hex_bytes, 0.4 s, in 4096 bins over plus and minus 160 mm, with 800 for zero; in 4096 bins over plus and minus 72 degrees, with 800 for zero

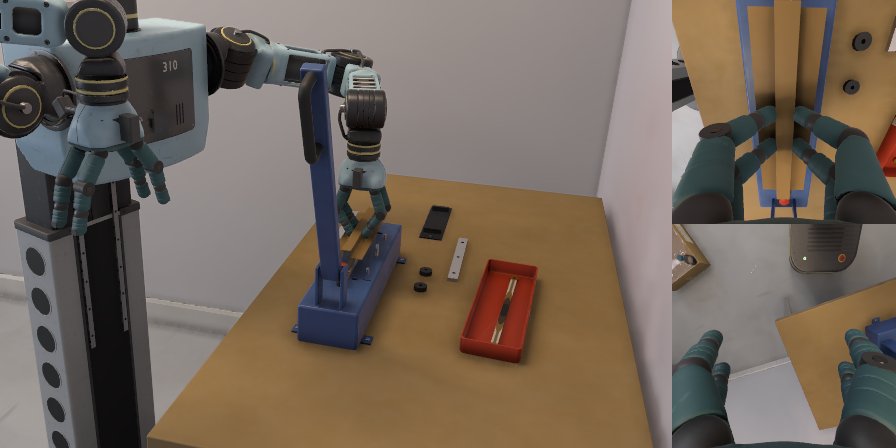R -269 336 853, 0 100 0, 57 0 82, 112, tips 19 -66 131, 19 66 131, -19 66 131, -19 -66 131. L 60 516 1241, 0 100 0, 97 0 -26, 12, tips 18 15 130, 19 -13 130, -19 -14 130, -19 14 130. Base. Camera 640, 1 38 92, 100 -3 0

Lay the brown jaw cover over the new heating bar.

8048037FE8008008000008008008008008008008008008008008008007F47FE828800800800FFF800800800800800800800800800800800800800800800
